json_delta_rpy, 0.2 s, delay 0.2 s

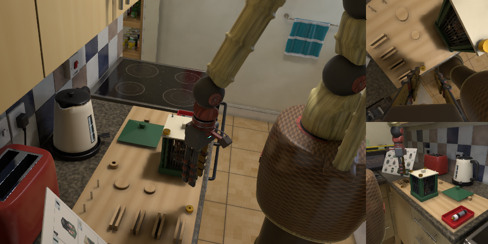R 348 313 1054, 1 0 -100, -26 -97 0, 40. Camera 115 1074 1738, 30 -79 -54, -90 -42 11

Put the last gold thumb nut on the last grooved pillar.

{"arm": {"position": {"x": -1.4, "y": 5.3, "z": -25.6}, "rotation": {"roll": -0.1, "pitch": 0.0, "yaw": 6.3}}}
